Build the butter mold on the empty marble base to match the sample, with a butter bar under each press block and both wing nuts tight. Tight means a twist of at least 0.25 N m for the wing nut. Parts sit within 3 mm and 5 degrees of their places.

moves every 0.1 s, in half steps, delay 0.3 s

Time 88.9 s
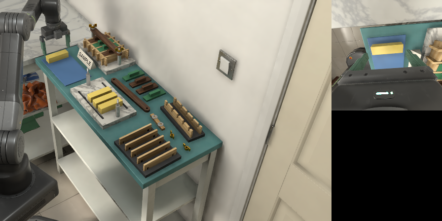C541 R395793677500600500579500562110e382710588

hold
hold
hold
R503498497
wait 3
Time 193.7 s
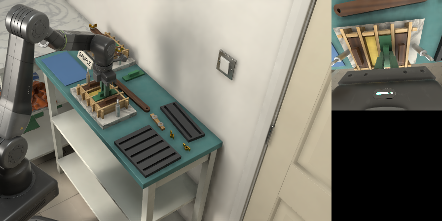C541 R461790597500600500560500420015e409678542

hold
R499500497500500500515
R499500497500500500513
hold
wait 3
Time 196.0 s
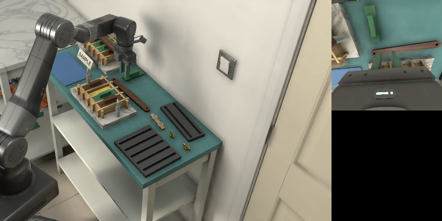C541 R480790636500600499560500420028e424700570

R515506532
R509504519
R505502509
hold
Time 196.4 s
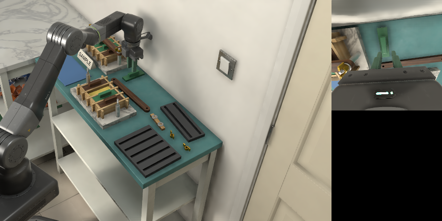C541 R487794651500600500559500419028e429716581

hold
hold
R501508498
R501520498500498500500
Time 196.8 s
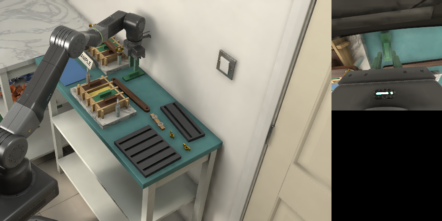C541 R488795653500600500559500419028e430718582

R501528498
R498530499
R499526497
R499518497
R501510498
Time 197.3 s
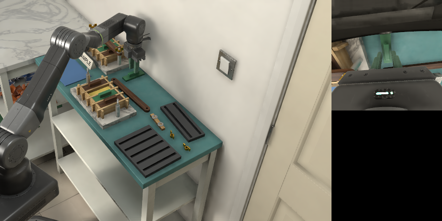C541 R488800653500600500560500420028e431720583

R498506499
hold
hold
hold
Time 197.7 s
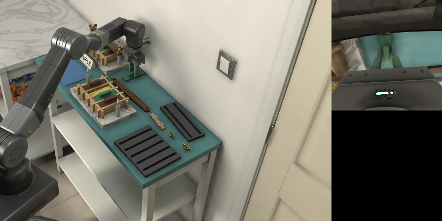C541 R488804653500600500560500420028e431721584

R501498498500500500480
hold
hold
hold
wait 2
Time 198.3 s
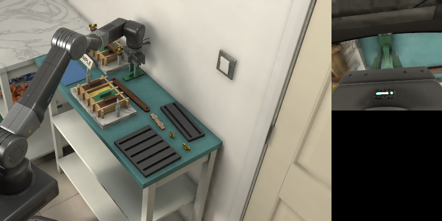C541 R488804653500600500560500420015e431721584

R497490497
R495474491
R486460481
R477452467
R466446451
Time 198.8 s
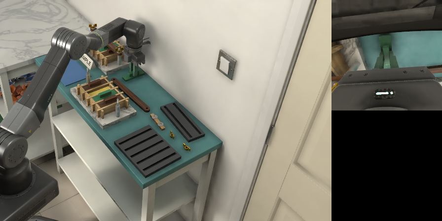C541 R488802652500600500560500420015e430720583

R458444439
R453446435
R452452433
R450458427
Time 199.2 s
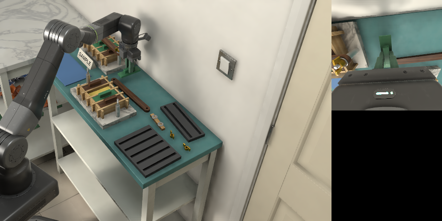C541 R481791643500600500560500420015e425705574

R447466424
R445476423
R445488423
R448496427
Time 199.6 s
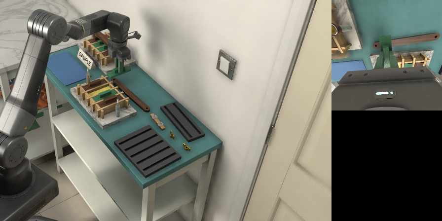C541 R470782627500600500559500420015e416689560

R452504433
R462514445
R475522461500498500500
R484524476
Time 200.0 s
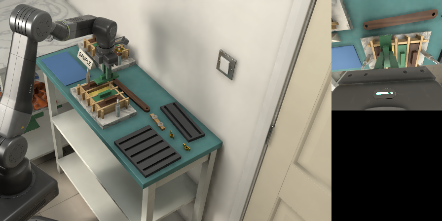C541 R459781612500600500560500420015e408679547

R490518487
R494508493
hold
hold
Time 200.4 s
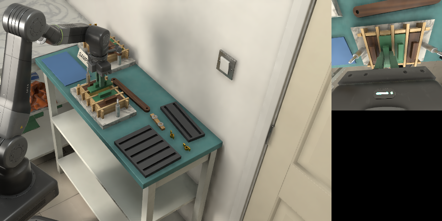C541 R455786606500600500560500420015e406678544

hold
R501510498
R501520498
R498520499
R498514499
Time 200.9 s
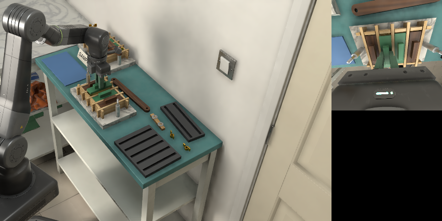C541 R454786606500600500560500420015e406678544

R499508497
R499504497
hold
hold
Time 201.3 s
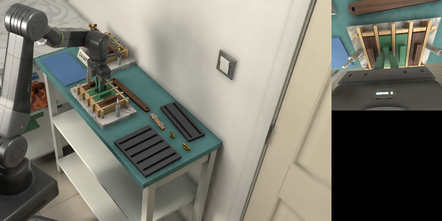C541 R454791606500600500560500420015e407679547

R500500500500500500515
R500500500500500500513
hold
R499500497
R499500497
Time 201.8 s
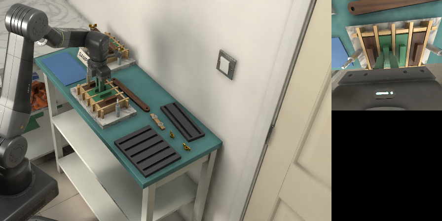C541 R455791606500600500560500420015e407679547

hold
R499488497
R499470497
R506460500500490500500
R521462507500470500500
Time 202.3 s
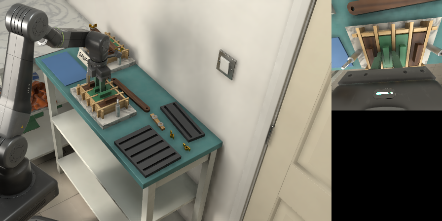C541 R455791606500600500560500420028e407679547

R534474512500450500500
R541490515500438500500
R545502516500432500500
R547504517500430500500
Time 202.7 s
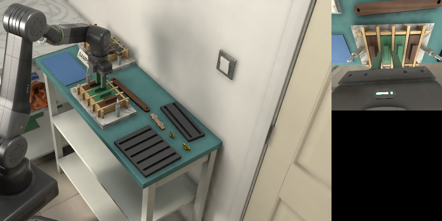C541 R458783607500600500572500430028e408679545

R546504515500428500500
R546504515501428498500
R547506517501430498500
R545508516500430500500
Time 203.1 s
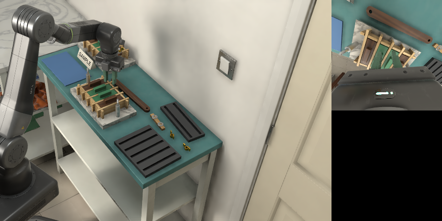C541 R468784611500600500597500475028e414683550

R543508516500434500500
R540506514500440500500
R532504511500450500500
R526504506501460498500
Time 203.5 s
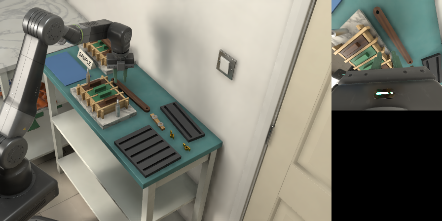C541 R478785615500600500596500528028e420688555

R517502505503470499500
R511500505500482500500
R506500502500492500500
hold
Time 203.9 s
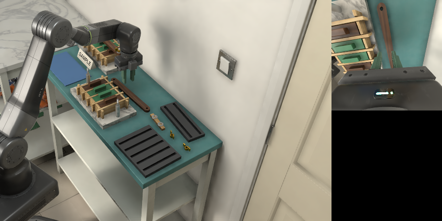C541 R485787617500600500580500560028e424691558

hold
R497510497500500500510
R497522497
R498532499
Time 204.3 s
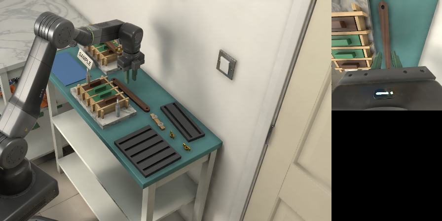C541 R486787618500600500576500564028e425692559

R498538499
R499546497
R499548497
R498542499
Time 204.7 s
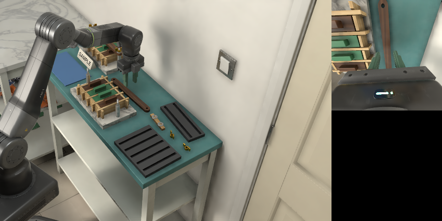C541 R486792618500600500576500564038e426694560

R498534499
R499526497
R499520497
R499512497
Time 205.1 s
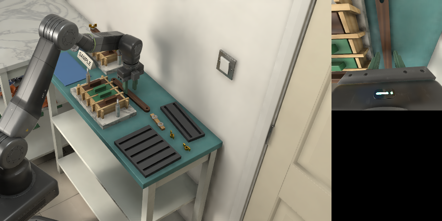C541 R486802618500600500576500564038e428697563

R498506499
hold
hold
hold
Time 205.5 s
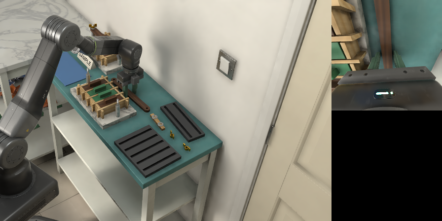C541 R486806618500600500576500564038e429698564

R498498499501500498478
hold
R499498497500500500500
hold
hold
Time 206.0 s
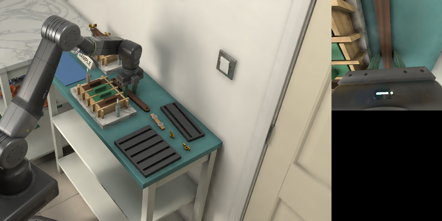C541 R486807618500600500576500564038e429698564

hold
R498490499
R496472498
R493450495
R490432494
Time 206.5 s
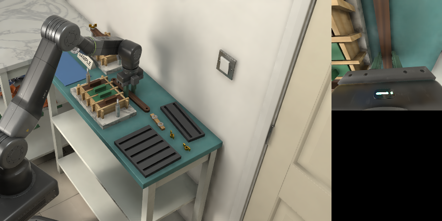C541 R486807618500600500576500564027e429698564

R477422486
R460418477500502500500
R443424466500504500500
R432434459500504500500
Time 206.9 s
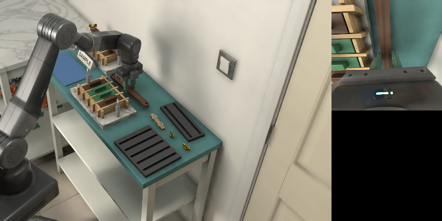C541 R484795617500600500576500564027e424692559

R429446458499504502500
R431458458499504502500
R441474465
R453492472500502500500
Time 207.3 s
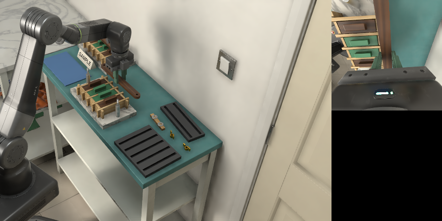C541 R471780609501600501578499563027e412680546

R467506480
R479508487499502502500
R488506493
hold
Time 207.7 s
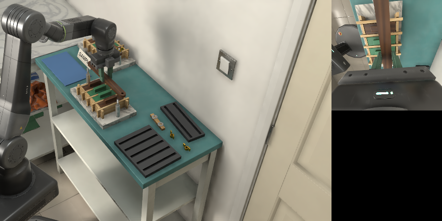C541 R460776603500600500579499561027e405675539

hold
hold
R501508498
R501518498
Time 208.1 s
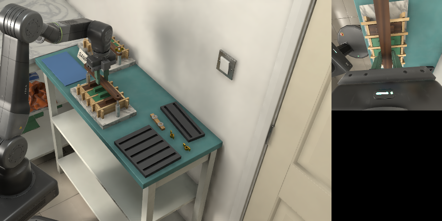C541 R458777602500600500580500560027e405675539

R501526498
R499526497501500498500
R499524497
R499518497
R499516497
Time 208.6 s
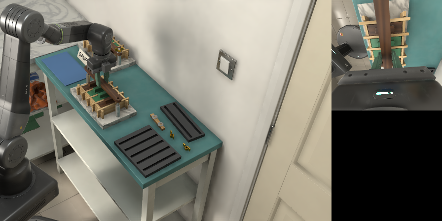C541 R458781602500600500580500560027e406676540

R499514497
R499510497
R499504497
hold
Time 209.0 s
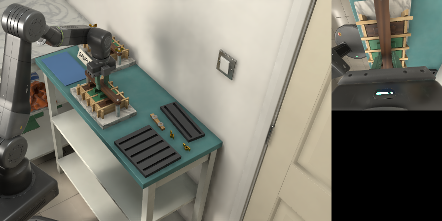C541 R458786602500600500580500560027e407677542

R501500498
hold
hold
R499500497498500499515
R499500497498500499509
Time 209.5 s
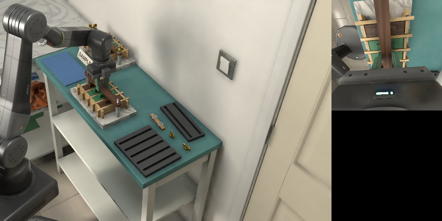C541 R458786602500600501580500560027e407677542

hold
hold
hold
hold
R501496498
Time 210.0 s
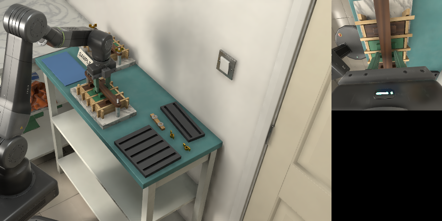C541 R458787602500600500580500560036e407677543

R501482498
R503468497
R524466488500502500500
R552474478500504500500
R574488472500504500500
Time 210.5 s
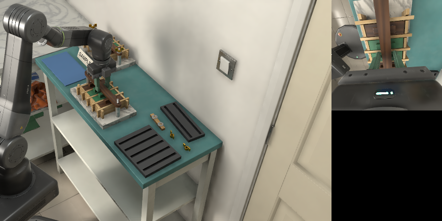C541 R458784602500600500580500560036e407677541

R585500468500504500500
R587512467500506500500
R587518467
R584528470501504498500
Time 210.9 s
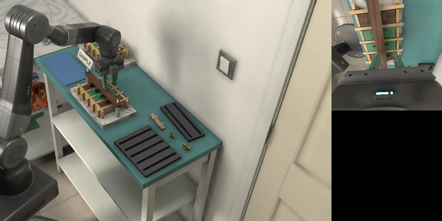C541 R468780598500600500581500559036e411677540

R579536470501506498500
R578540469
R579540470499504497500
R572536473
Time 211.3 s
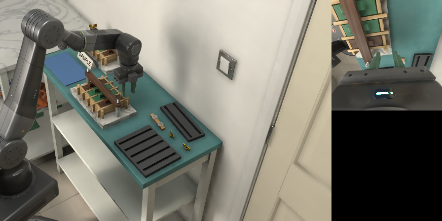C541 R490785590500600500583500555036e425683543

R562532476500504500500
R550524479
R537518485501502498500
R524510490501502498500
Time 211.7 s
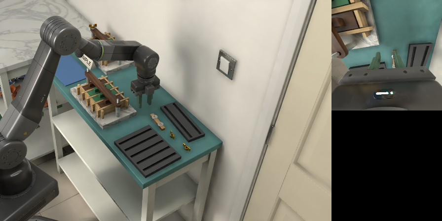C541 R506794584500600500585500553036e437690545

R513506495
R505502498
hold
hold
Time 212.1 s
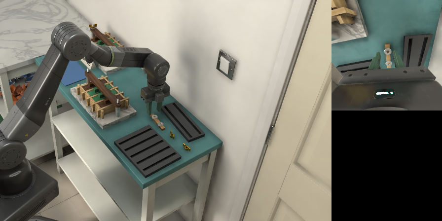C541 R513798581500600500586500552036e441693545

hold
hold
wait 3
R496512500
R496524500
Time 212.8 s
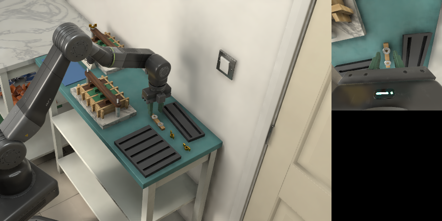C541 R514798581500600500586500551036e442694545

R497526501
R498522499
R496514498
R498508499
hold
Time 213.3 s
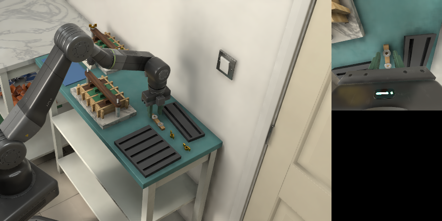C541 R514802581500600500586500551036e443695547

hold
hold
R498498499500500500483
hold
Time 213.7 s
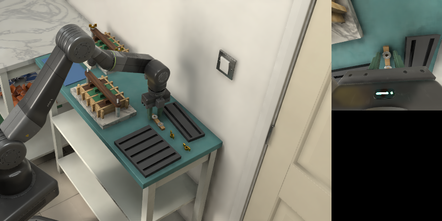C541 R514805581500600500586500551036e444696547

hold
hold
hold
hold
R496496498500500500493
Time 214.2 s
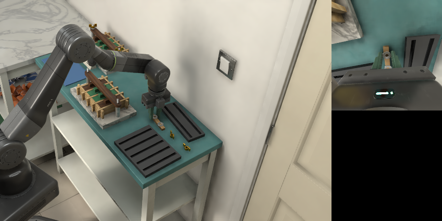C541 R514805581500600500586500551024e444696547

R493482501500500500504
R487464505
R470454516
R450450527
R435450538
R426452543
